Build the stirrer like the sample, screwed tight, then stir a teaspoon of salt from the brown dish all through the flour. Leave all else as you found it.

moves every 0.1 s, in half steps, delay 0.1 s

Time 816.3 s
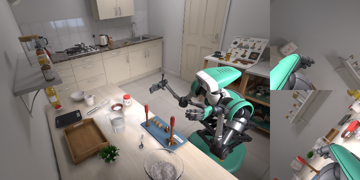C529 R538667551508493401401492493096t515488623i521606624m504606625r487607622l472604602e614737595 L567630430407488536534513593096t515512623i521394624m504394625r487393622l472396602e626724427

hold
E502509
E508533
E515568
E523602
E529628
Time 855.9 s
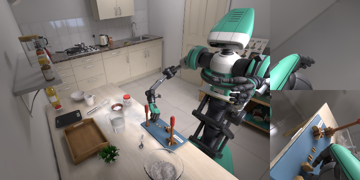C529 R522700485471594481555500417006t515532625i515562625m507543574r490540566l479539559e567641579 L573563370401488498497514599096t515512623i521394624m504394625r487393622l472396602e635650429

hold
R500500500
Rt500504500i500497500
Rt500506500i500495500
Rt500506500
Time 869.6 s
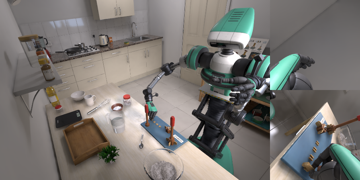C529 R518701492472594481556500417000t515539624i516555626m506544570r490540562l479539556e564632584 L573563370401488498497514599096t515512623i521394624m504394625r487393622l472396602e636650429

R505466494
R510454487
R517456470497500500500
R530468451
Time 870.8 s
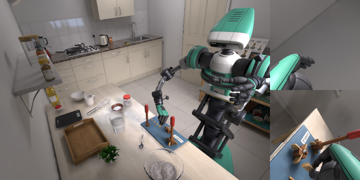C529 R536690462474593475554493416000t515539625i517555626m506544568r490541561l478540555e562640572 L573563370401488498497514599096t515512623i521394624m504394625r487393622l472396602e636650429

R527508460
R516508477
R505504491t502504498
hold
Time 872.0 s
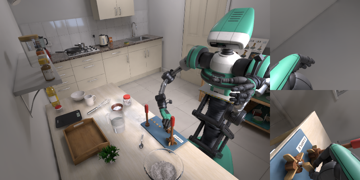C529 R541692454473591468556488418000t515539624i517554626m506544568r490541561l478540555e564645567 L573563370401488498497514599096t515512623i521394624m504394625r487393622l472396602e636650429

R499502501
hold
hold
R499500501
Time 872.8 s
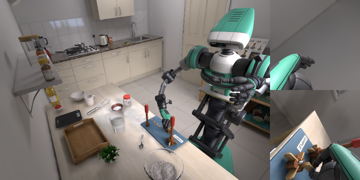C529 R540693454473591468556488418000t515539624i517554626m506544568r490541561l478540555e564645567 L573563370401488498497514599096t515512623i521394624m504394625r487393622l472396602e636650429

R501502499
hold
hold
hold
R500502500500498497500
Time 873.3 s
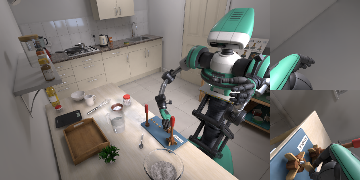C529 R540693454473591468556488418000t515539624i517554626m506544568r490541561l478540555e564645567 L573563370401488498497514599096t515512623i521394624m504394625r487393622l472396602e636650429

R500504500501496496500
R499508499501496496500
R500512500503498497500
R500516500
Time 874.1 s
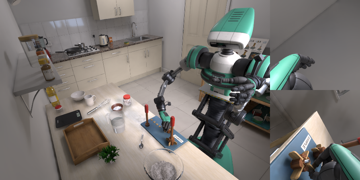C529 R540697454477592469558488419000t515539624i517554626m506544568r490541561l478540555e564646565 L573563370401488498497514599096t515512623i521394624m504394625r487393622l472396602e636650429

R500508500
hold
hold
hold
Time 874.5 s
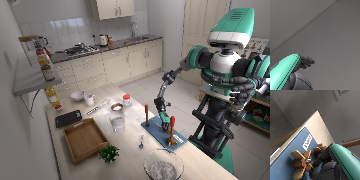C529 R540699454477592469558488419000t515539624i517554626m506544568r490541561l478540555e565647565 L573563370401488498497514599096t515512623i521394624m504394625r487393622l472396602e636650429

Rt500502500i500498499
Rt501500500i500499500
Rt500499500i500501500
Rt500498500i500502500
Rt500498500i500503500
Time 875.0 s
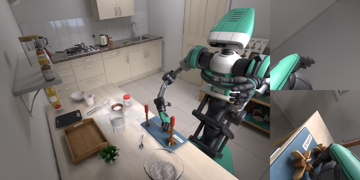C529 R540699454477592469558488419000t515537624i516555626m506544568r490541561l478540555e565647565 L573563370401488498497514599096t515512623i521394624m504394625r487393622l472396602e636650429

Rt500497500i500503500
Rt500495500i499506500m500500502r500500502l500500501
Rt500496500l500499503
Rm500500502r500499503l501499503
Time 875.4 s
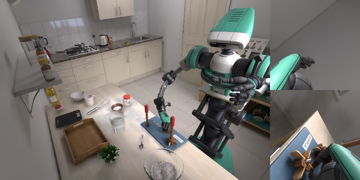C529 R540699454477592469558488419003t515534624i516559626m506544569r490541562l478540556e565647565 L573563370401488498497514599096t515512623i521394624m504394625r487393622l472396602e636650429

Rm500500502r500500502l501499503
R501494501m500500502r500500502
R501486501m500500502r500500502
R500472503t500495500i499505499m500500502
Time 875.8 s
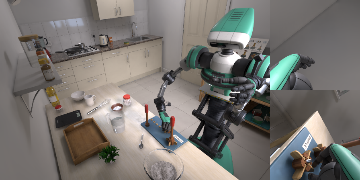C529 R540698454477592469558488419006t515532624i516562626m506544572r490540565l479539559e565647565 L573563370401488498497514599096t515512623i521394624m504394625r487393622l472396602e636650429

R497454509t500489500i499510499m500500502
R494440524t500488500i499512500m500500502
R490430540
R490436543
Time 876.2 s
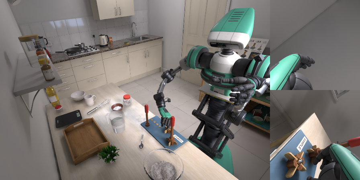C529 R540689457476592469558488419021t515522624i515572625m506544574r490540566l479539559e563644568 L573563370401488498497514599096t515512623i521394624m504394625r487393622l472396602e636650429

R491452536i500501500
R495472520
R497488509
hold
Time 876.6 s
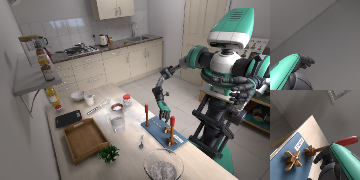C529 R538680463477592469558487419024t515519624i515574625m506544574r490540566l479539559e562638575 L573563370401488498497514599096t515512623i521394624m504394625r487393622l472396602e636650429

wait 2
Lm500501500
Li498500500m500515500r500508501l500501501
Li496500500m500547485r500538496l502520507
Li495500500m501556465r502563471l505552499
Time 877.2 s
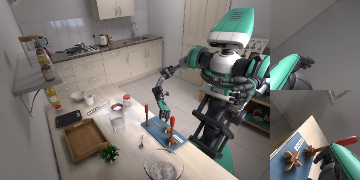C529 R538680463477592469558488419024t515519624i515574625m506544574r490540566l479539559e562638575 L573563370401488498497514599096t515512623i520394624m504402625r487398622l472397603e636650429

Lm502544453r502555450l507563472
Li498500500m502519463r502529451l505543452
Lr501506471
Ll501501483
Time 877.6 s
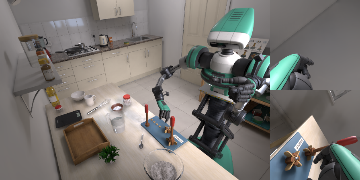C529 R538680463477592469558488419024t515519624i515574625m506544574r490540566l479539559e562638575 L573563370401488498497514599071t515512623i516396624m506456578r489460572l479462571e636650429

Lm500500498r501499497l501500498
L499500501m500500499r500500498l501500498
L493506507500500497500l500500498
L484518517500500492500r500500499e514510497
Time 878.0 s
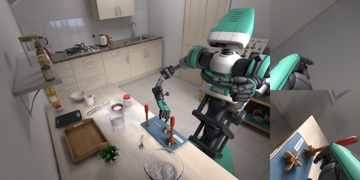C529 R538680463477592469558488419024t515519624i515574625m506544574r490540566l479539559e562638575 L573563370401488498497514599072t515512623i516395624m506456574r490460566l479461562e636650429

L471534531500500486500l500500499e528516491
L460554545499502480500e539524488
L452574559499502475500l500499499e548528490
L447596574499502469500e559530490
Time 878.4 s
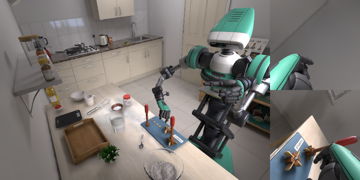C529 R538680463477592469558488419024t515519624i515574625m506544574r490540566l479539559e562638575 L567571378400499499499514599072t515512623i516395624m506456574r490460566l479461560e640652428

L447618585499502466500e570530489
L455642598500504465500e580532491
L468662607500504465500e587530492
L484676617499506463500e593524492
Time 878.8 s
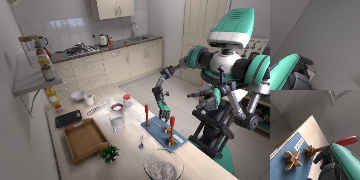C529 R538680463477592469558487419024t515519624i515574625m506544574r490540566l479539559e562638575 L557597396402522500503514599072t515512623i516395624m506456574r490460566l478461560e653659426

R500498500 L504686622502506463500e597518493
L528688625503508465500e596510494
L549680623506508467500e595504496
L567666618506508470500e592498496
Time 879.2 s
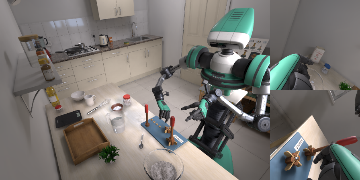C529 R538680463477592469558487419024t515519624i515574625m506544574r490540566l479539559e562638575 L559635420411545504510512599072t515512623i516395624m506456574r490460566l478461560e672663425

L580648611508508474500e583492496
L585626599508508477500e575490496
L582602585508508480500e564488497
L571576567507506484500e549488497
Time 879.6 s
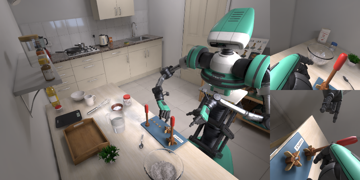C529 R538680463477592469558487419024t515519624i515574625m506544574r490540566l479539559e562638575 L576664442420559510516505599072t515512623i516395624m506456574r490460566l478461560e690662424

L557552551505504489500e537490499
L536532531504504493500e523494499
L516514515e510496498
hold
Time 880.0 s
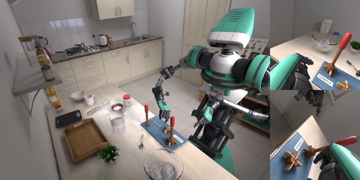C529 R538680463477592469558487419024t515519624i515574625m506544574r490540566l479539559e562638575 L586674451424564514519500598072t515512623i516395624m506456574r490460566l478461560e698660424

hold
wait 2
Ri500501500
Rt500495501i501507501m500500506
Rt500485502i502515502m499504525
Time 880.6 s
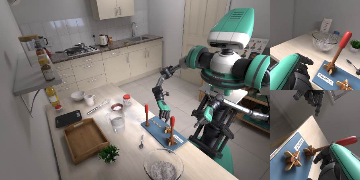C529 R538680463477592469558488419025t515519624i515575626m506544574r490540566l479539559e562638575 L586674451425564515519500598072t515512623i516395624m506456574r490460566l478461560e698660424

Rt500475500i505525500m498528545
Rt500474498i507521499m498552543
Ri507516497m499553527
Rm503536507
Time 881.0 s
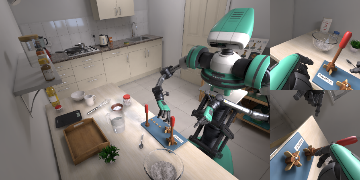C529 R538680463477592469558488419081t515493624i521600626m504578623r490540566l479539559e562638575 L586674451425564515519500598072t515512623i516395624m506456574r490460566l478461560e698660424

Ri502504499m502519500
hold
hold
R495490509501500499500t500509501i500494501m500493500 L483504503t500495501i499505501
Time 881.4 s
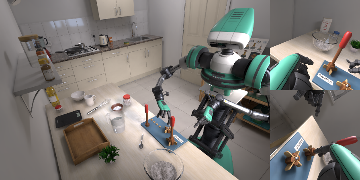C529 R538680463477592469558488419096t515488623i524605624m506606626r490540566l479539559e562638575 L586674451425564515519500598072t515512623i516395624m506456574r490460566l478461560e698660424

R486476520504500496500t500515501i500488501m500488500 L462508508t500489501i499511501
R474456536511498491500t500515501i500486501 L428518515t500489501i500511501
R462440549515498487500t500512500i500489500m500489500 L404526520500498497500t500487500i500512500e413528537
R451426558518498484500t500512500i500489500m500488500 L402534520t500488500i500512500e411522537
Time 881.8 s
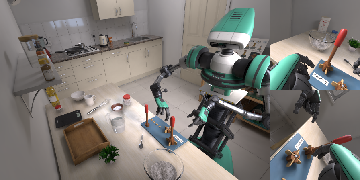C529 R535674468480594473558489419076t515503625i524592626m506595626r490540566l479539559e560635576 L577677453425564515519500598055t515502624i515406625m506456574r490460566l478461560e692663427

R445420558519496482500t500506500i500489500m500488500 L413540517t500494501i500507501l500500499e425514531
R438418546522494482500t500506500i500491500m500489500 L434546512t500479499i501521499m500500497r500500498l500500498
R429420529522490485500t500504500i500496500m500495500 L451546509t500498500i500502500m500501500r500500501l501500500
R424428508522488488500t500503500i500497500m500496500 L468538505t500483498i501516498m500500499r500500499l501500499
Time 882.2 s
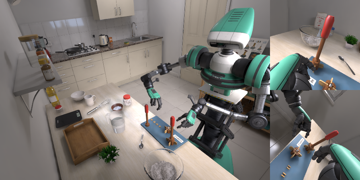C529 R524659479492599486560493420054t515512625i524580626m506581626r490540566l479539559e554627575 L560685456425565514518500598031t515486625i515423626m506456573r490460565l478461559e676666434

R425438495521486489500i500497500 L479526505t500507500i500491500m500500502r500500501l500500501
R442452489517488491500t501513498i499491499m500492498r500500498l500500499 L490512502
R462468491513492495500t500503500i500498500m500498500r499500500l500500501 Ll500500501
R483484495t500499500i500502500m501501500r500500501 Lt500504500
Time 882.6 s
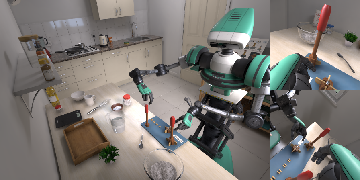C529 R511648479500600498567498425040t515519624i523574625m506575625r490540565l479539559e545623557 L556690457425565514518500598035t515488625i515418625m506457574r490460566l478461559e672667437

R493494499l500500501 L501498501
hold
Rm500501500
hold
R501504499 L496502502
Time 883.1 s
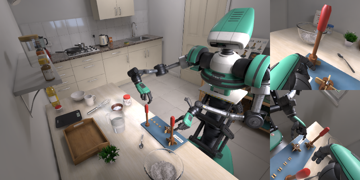C529 R509647479500600500567500426048t515515624i524578626m507578625r490540566l479539560e544621553 L556690457425565514518500598038t515490624i515416625m506457574r490460566l479461560e672667437

R500514497 L489508503
R500528497t500505500i500495500m500495500 L479516508500502500500
R500542497 L472524509
R500546497t500505500i500495500m500495500 L469528509
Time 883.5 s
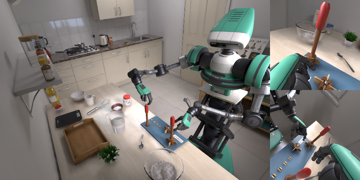C529 R509650479500600500567500426047t515516624i524577626m507578625r490540566l479539560e544622553 L554691458425565514519500598038t515490624i515416625m506457574r490460566l479461560e671667438

R500544497t500504500i500496500m500496500 L471528508
R500534497t501509499i500495499m500495499r500500499l500500499 L476524505
R500526500t500501500i500498500m500498500 L483520503e482498502
R500514500t500507499i500496499m500496499 L490512502
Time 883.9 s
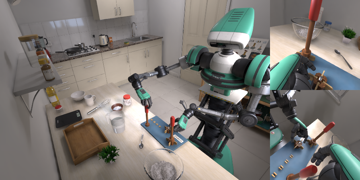C529 R509658478500600500567500426034t515522624i524571625m506571625r490540566l479539560e545625553 L548697460425565515519500598038t515490624i515416625m506457575r490460566l479461560e666667441

R500506500t499498500i500501500m500501500
Rr500500501l500500501
Lt500496500i500503500
Lt500494500i500505500
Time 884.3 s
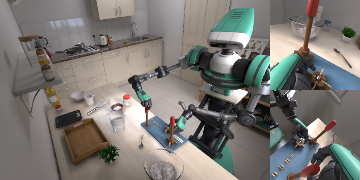C529 R509661478500600500567500426030t515524624i524570625m506570625r490540566l478539559e546626554 L547699460425565515519500598038t515490624i515416625m506457575r490460566l479461560e664666440

L500500500i500505500
Lt500496500i500505500
Lt500497500i500505500
Lt500497500i500505500
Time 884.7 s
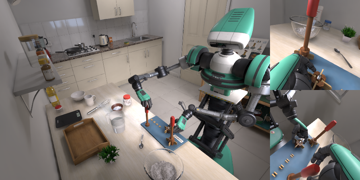C529 R509660478500600500567500426032t515523624i524570625m507571625r490540566l478539560e546626554 L547699460425565515519500598030t515484624i515421625m506457575r490460566l479461560e664666440

Lt500496500i500504500
Lt500496500i499504500
Lt500496500i500504500
Lt500500499i499500500
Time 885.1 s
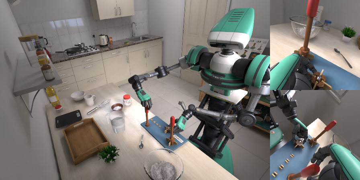C529 R509660478500600500567500426032t515523624i524570625m507571625r490540566l478539560e546626554 L547699460425565515519500598024t515481625i515426625m506457574r490460566l479461560e664666441

Lt501484497i502515497m500500498r500500499l500500499
Lt503469490i504530490m500500497r500500497l500500497
Lt504458483i506541482m500500497l501500497
Li506540482m500500497r500500497
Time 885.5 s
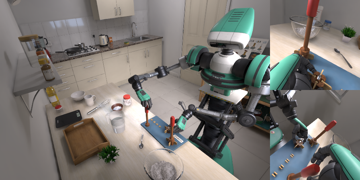C529 R509660478500600500567500426032t515523624i524570625m507571625r490540566l478539560e546626554 L547699460425565515519500598021t515478624i515428625m506457573r490460565l479461559e664666441

L500500500t504459483i506541481m500500497r500500497l501499498
Li506542481m500500497l500500498
Lm500500497r500500497l500500498
Lt505460483m500500497r500500497l500500498
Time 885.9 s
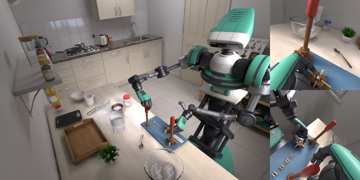C529 R509660478500600500567500426032t515523624i524570625m507571625r490540566l478539560e546626554 L547699460425565515519500598019t514477624i516428625m506456569r490460561l479460556e664666441

L500502500
Lm500500497r500499497l500499498
L500504500
hold
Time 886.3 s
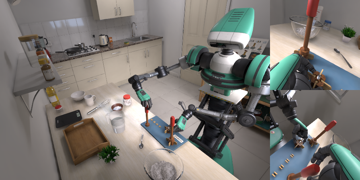C529 R509660478500600500567500426032t515523624i524570625m507571625r490540566l478539560e546626554 L547699460425565515519500598020t515477624i514428625m506456565r491460558l479460553e664666441

L500506500500500500500m500499498r499499499l500499498
hold
hold
R500500500t500502500i500499500m500498500 Lr500498499
Rt500504500i500496500m500496500
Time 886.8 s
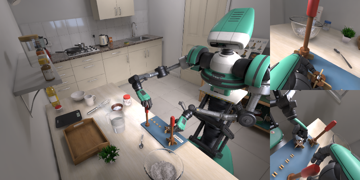C529 R509660478500600500567500426032t515523624i524570625m507571625r490540566l478539560e546626554 L547699460425564515519500598020t515477624i515428625m506455563r490458556l478459551e664666441

hold
Rt500503500i500496500m500496500
Rt500503500i500496500m500496500
Rm500496500
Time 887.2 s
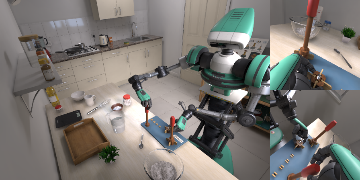C529 R509660478500600500567500426024t515527624i524566625m506566625r490540566l478539560e546626554 L547699460425564515519500598020t515477624i515428625m506455563r490457556l478459551e664666441

Rt500498500i500496500m500496500
Rt500503500i500499500m500499500
Rt501512497i499496499m500497498r500500498l501500498
Rt502521494i499494498m499494497r500500497
Rt502521493i499492497m499492496l501500497
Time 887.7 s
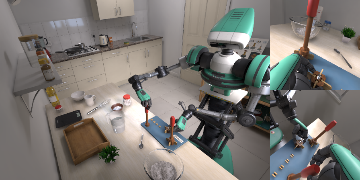C529 R509660478500600500567500426022t515527624i524564625m507564625r490540566l479539560e546626554 L547699460425564515519500598020t515477624i515428625m506455563r490457556l478459551e664666441

R500494500t502520494i499489497m499490497r500500497l501500497
R500488500m500490496r500500497
R503474497l501500497
R507464496500498500500r500500497
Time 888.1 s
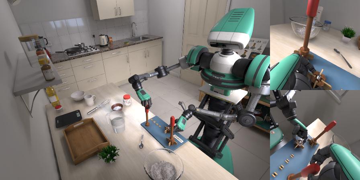C529 R509659478500600500567500426019t515530624i524564625m506563625r491540562l479539556e546625554 L547699460425564515519500598020t515477624i515428625m506455563r490457556l478459551e664666441

R517450491500496500500
R526446486500490500500m500491497r499500497l500500498
R538454480501472499500e489482476
R543468475501454499500e489482462 Lt503460483
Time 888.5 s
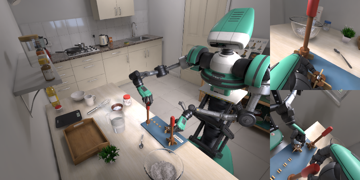C529 R512651477500600500569500428019t515530624i524564625m506563625r491540559l480539554e545623553 L547699460425564514519500598020t515477624i515428625m506455563r490457556l478459551e664666441

R549480472501440499500r500501498l500501499e486472457
R550486473500434500500e485462458
R550488473500430500500e485454458
R550490473500428497500r500502499l500501499e487452452
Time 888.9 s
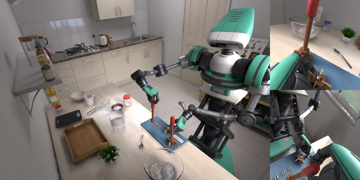C529 R522646471499600500591501459019t515530624i524564625m506563625r490540557l479540552e542618545 L547699460425564515519500598020t515477624i515428625m506455563r490457556l478459551e664666441

R552494472500428497500e490454449
R552496472501430499500e494452451
R552500472500430500500e497452451
R550502473500430500500r499501499l500501500e501456446
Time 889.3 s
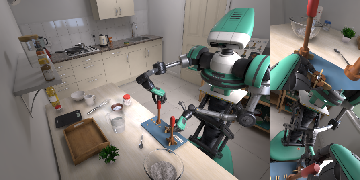C529 R532644466500600500600500508019t515530624i524564625m506563625r490542556l478541551e540609536 L547699460425564515519500598020t515477624i514428625m506455563r490457556l478459551e664666441

R550504473500430500500e504454446
R549504472500430500500e508450445
R543506475500438500500e510456452
R536508479500448497500e512468459
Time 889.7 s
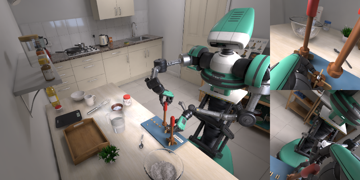C529 R542645461499600500584501554019t515530624i524564625m506563625r490543556l478542551e540599525 L547699460425564515519500598020t515477624i515428625m506455563r490457556l478459551e664666441

R524514487500468497500e508482474
R511512494500484500500e504488487
hold
R500502500500500500500
